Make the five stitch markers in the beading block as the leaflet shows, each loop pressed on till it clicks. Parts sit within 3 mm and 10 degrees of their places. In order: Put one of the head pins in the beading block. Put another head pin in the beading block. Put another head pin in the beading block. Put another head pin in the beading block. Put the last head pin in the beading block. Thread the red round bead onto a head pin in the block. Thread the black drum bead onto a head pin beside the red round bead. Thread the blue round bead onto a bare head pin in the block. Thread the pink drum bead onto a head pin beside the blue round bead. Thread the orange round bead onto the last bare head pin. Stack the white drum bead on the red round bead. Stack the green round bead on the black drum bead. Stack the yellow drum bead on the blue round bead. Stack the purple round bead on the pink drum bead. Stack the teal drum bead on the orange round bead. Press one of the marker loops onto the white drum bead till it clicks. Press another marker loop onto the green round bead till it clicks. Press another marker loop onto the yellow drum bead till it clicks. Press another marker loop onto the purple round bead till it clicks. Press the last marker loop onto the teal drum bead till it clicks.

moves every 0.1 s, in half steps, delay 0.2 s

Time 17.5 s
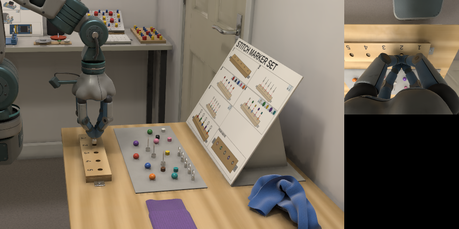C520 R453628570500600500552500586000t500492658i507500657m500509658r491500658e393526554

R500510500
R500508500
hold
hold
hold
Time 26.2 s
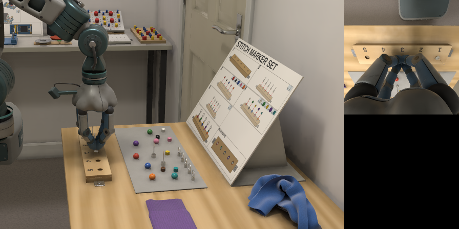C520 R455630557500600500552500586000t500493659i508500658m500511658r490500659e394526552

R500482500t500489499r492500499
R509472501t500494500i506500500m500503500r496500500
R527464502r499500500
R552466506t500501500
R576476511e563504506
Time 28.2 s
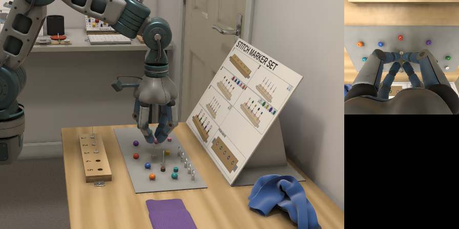C520 R492627562500600500552500586016t500482658i517500657m500518658r482500658e427533558

R500520500
R500512500
R500506500
hold
hold
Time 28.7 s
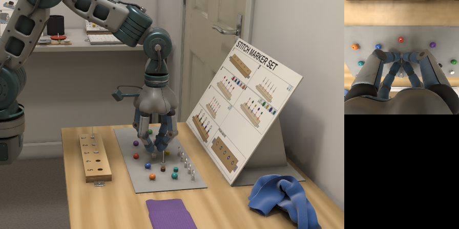C520 R493632562500600500552500586016t500482658i517500657m500518658r482500658e429534558

hold
Rt500506500i495500500m500495500r506500500
hold
Rt500506500i495500500m500495500
Rt500506500i495500500m500495500r506500500
Rt500506500i495500500m500495500r506500500
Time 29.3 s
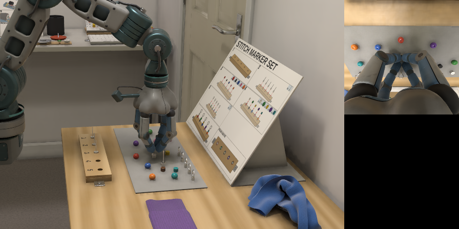C520 R493632562500600500552500586007t500488658i513500658m500513658r487500658e429534558

Rt500506499i494500499m500494499r506500499
Rt500504498i497500498m500497498r504500498
Rt500507496i492500496m500492496r509500495
hold
Rt500507497r509500496
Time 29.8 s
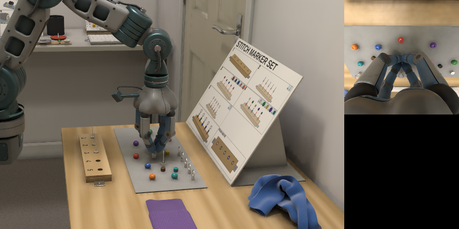C520 R493632562500600500552500586002t500490659i512500658m500511658r489500659e429534558

Rt500508496i490500496m500491496r510500495
Rt500509496i489500495m500490495r512500494
R497494499
R491484495i493500496
R478478490r509500496
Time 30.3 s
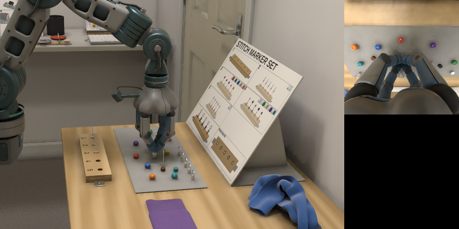C520 R493632562500600500552500586000t500493658i508500657m500509658r491500658e428534558

R464476482
R449476476
R433480470
R424484463
R421488462
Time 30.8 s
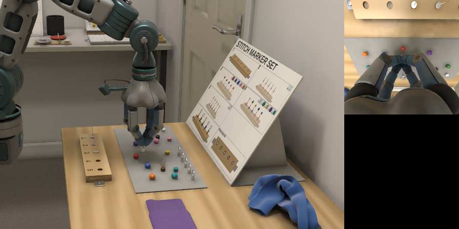C520 R482626557500600500552500586000t500493658i508500657m500509658r491500658e416530555

R424494463
R429500465
R440504471
R454506478
R473506487
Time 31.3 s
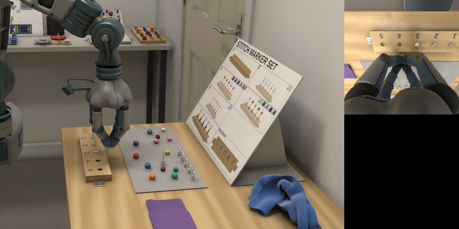C520 R462625548501600500552500586000t500493658i508500657m500509658r491500658e398527551

R489504494
hold
hold
hold
R502502499t500506497i494501497m500491495r509501495
R501506497
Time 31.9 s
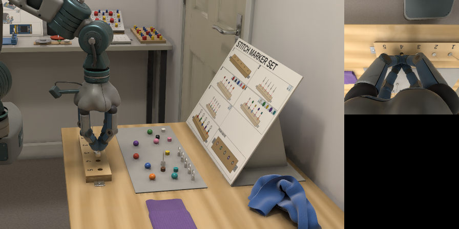C520 R459626546500600500552500586000t500493658i508500657m500509658r491500658e395527550

R501508497
R499510498i493501496r509501495
R498510501t500505497i494501497m500492496r507501496
R500510500t500504498i496501498r506501497
R500510500i496501498r506501497
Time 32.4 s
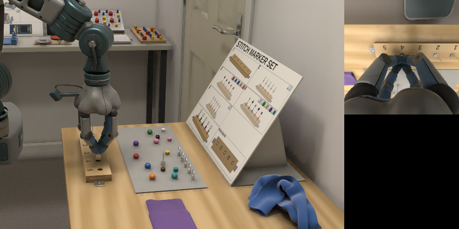C520 R459628545500600500552500586000t500493658i508500657m500509658r491500658e396527550

R500510500i495501498r506501497
R500508500i495501498r506501497
Ri495501498r506501497
Ri495501497r506501497
Ri495501497r506501497
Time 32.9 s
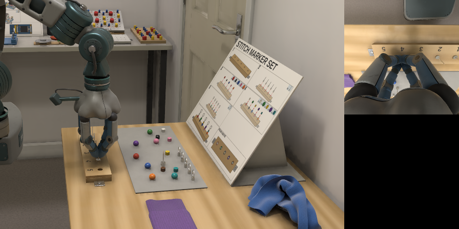C520 R459630545500600500552500586000t500493658i508500658m500509658r491500658e398527550

Ri495501497m501492496r506501497
Rt500502499i498501499m500496498r503501499
R500498500t500499500i500500501m500501500r501500500
R500496500t500498500i502500500m500502500r498500500
Rt500496500i504500500m500504500r496500500
R500492500t500490499i510500499m500509499r490500499
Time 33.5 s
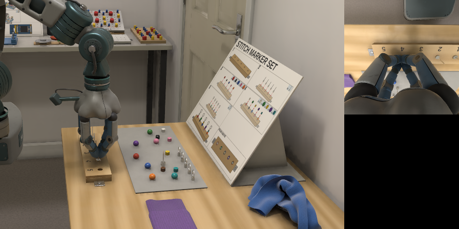C520 R459630545500600500552500586001t500491658i509500658m500511658r490500659e397527550

R500480500i508500500m500507500r492500499
R510468502t500495500i505500500m500504500r495500499
R528456505t500499500
R555460507e532504498
R581472512r501500500
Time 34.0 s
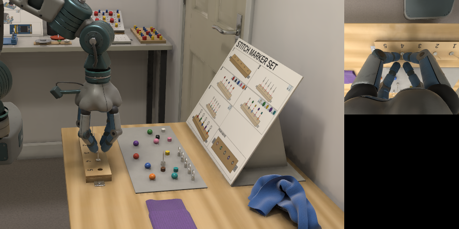C520 R461623546500600500552500586017t500482658i518500658m500518658r482500658e396527550

R597490514
R605504517
R601514514
R593522511
R578524511
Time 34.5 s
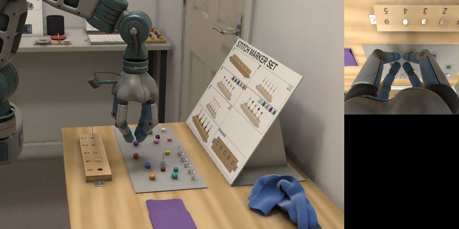C520 R486621549499600500552500586016t500483658i518500658m500518658r483500658e418531552

R558522508
R535516505
hold
hold
hold
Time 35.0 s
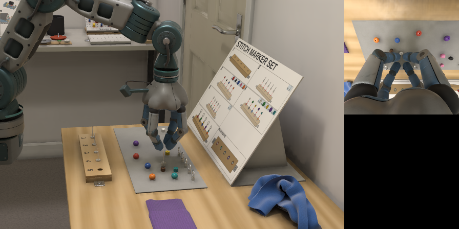C520 R499626551499600500552500586016t500483658i518500658m500518658r483500658e431536554

R500500500
R500506500
R502518499
R501524497
R501526497
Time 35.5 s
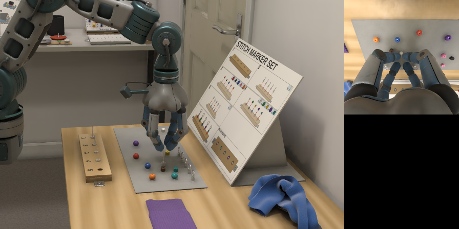C520 R499627551500600500552500586016t500483658i518500658m500518658r483500658e432536554

R500520500
R501516502
hold
R498504501
hold
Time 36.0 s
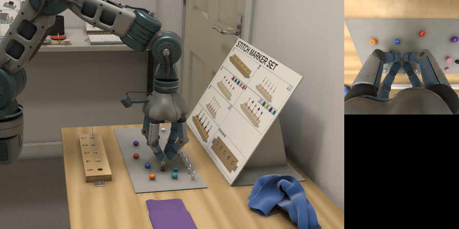C520 R499632551500600500552500586016t500483658i518500658m500518658r483500658e433537554

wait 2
Rt500505500i494500500m500495500r505500500
hold
Rt500505500m500494500r505500500
Rt500505500i494500500m500494500r505500500
Rt500505500i494500500m500494500r505500500
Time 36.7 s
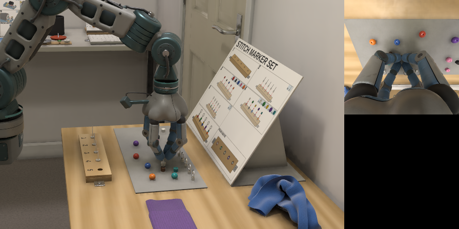C520 R499632551500600500552500586008t500487658i513500658m500513658r487500658e433537554

Rt500506499i494500499m500494499r506500499
Rt500504498i495500497m500495497
Rt500506497i491500496m500491496r508500496
Rt500506497i491500496r508500496
Ri491500496
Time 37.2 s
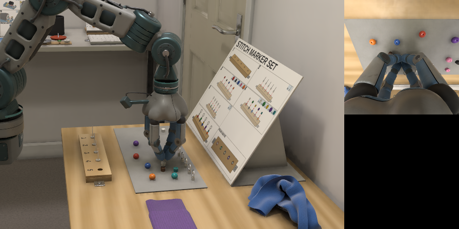C520 R499632551500600500552500586003t500489658i511500659m500511659r489500659e433537554

Rt500506497i491500495m500490495r509500495
Rm500491495
R497494497r509500495
R491484495
R478476490
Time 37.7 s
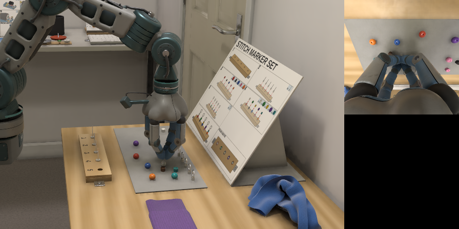C520 R499632551500600500552500586000t500492657i508500658m500509658r491500658e433537554

R460472482
R441472473
R425474466
R416480461
R414486460
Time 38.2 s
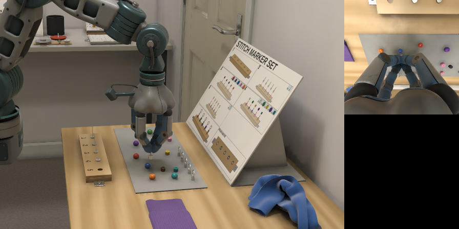C520 R487625545500600500552500586000t500492657i508500658m500509658r491500658e420532551

R414492460
R420500464
R433508470e445494484
R454514478
R472514486
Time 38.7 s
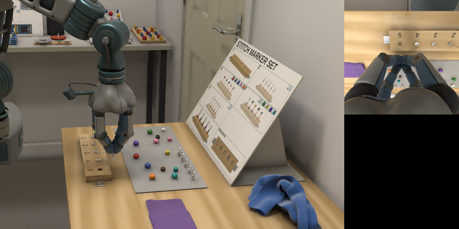C520 R465624535500600500552500586000t500492657i508500658m500509658r491500658e401528547

R490508496
hold
hold
R500502500
R498506501
R498508501
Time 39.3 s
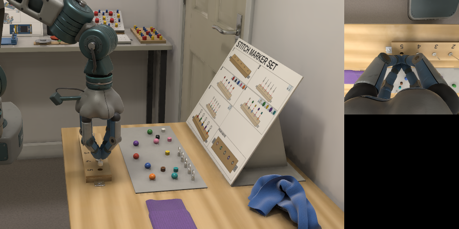C520 R462626534500600500552500586000t500492657i508500658m500509658r491500658e399528546

R499510503
R501510502
R500510500
R500510500
R500508500
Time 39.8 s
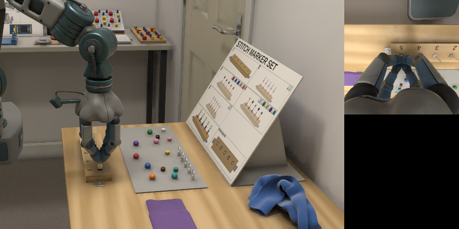C520 R462628534500600500552500586000t500492657i508500658m500509658r491500658e400528546

R500506500
hold
hold
R500500500
hold
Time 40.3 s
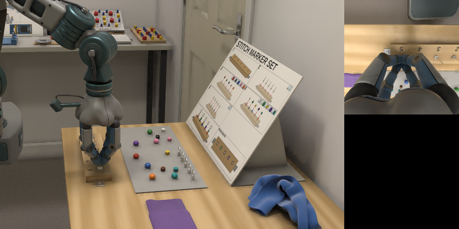C520 R461630534500600500552500586000t500492657i508500658m500509658r491500658e401528546

Rt500503499i496500498m500495498r504500498
R500498500t500501500i499500500m500501500r499500500
Rt500498500i502500500m500502500r498500500
R500496500t500496500i504500500m500504500r496500500
R501492502t500490499i510500499m500508499r492500499
R502482504
R505468507t500495500i506500500r496500500
R509454511i502500500m500502500
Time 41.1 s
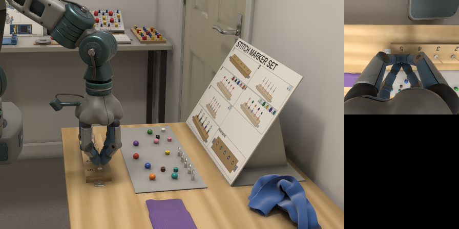C520 R462629534500600500552500586010t500485657i514500658m500515658r485500658e400528546

R513450514
R513458514
R509472511
R505488507m500499500
hold
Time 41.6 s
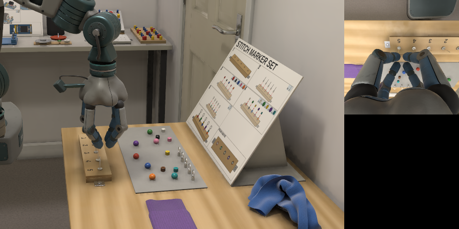C520 R464618537500600500552500586017t500482657i518500657m500518658r483500658e397527548

hold
Ri501500500m500501500r499500500
Rt500489504i515500505m500511504r485500505
Rt500465508i550500507m500536508r449500507
Rt500444505i586500493m500560504r413500493
Rt500447499i586500480m500564496r414500480
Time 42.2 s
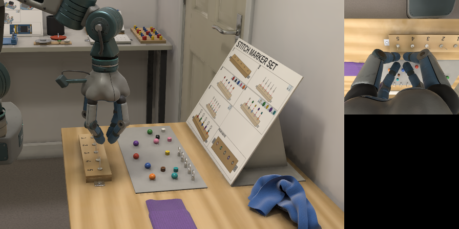C520 R465617538500600500552500586027t500477660i525500660m500523660r476500660e398527548

Rt500457492i558500478m500546492
Rt500476493
Ri514500490r490500492
Ri509500492r493500494
Rt500505500m500495500r494500494
